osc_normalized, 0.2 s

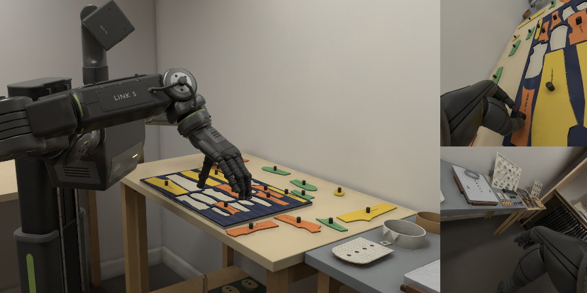R 456 -320 1122, 0 0 -100, 96 -29 0, 81, tips 13 -10 103, 18 89 104, 3 90 105, -11 90 102, -24 88 86. L 209 663 884, 1 -2 -100, -100 -4 -1, 6, tips 12 -25 105, 13 -51 106, 5 -37 61, -8 -34 54, -17 -33 49. Base. Camera 667 -1226 1432, -23 94 -24, 97 23 0

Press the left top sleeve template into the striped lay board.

[0.000, 0.000, 0.000, 0.000, 0.000, 0.000, -1.00, 0.000, 0.000, 0.000, 0.000, 0.000, 0.000, 0.000, 0.000, 0.000, 0.000, 0.000, 0.000, 0.000, 0.000, 0.000, 0.089, 0.020, 0.101, 0.007, 0.013, 0.213, 0.60, -0.001, 0.032, 0.000, 0.000, -0.044, 0.000, 0.000, 0.000, 0.000, 0.000, 0.000, 0.000, -0.001, 0.000, 0.007, 0.000, 0.000, 0.000]
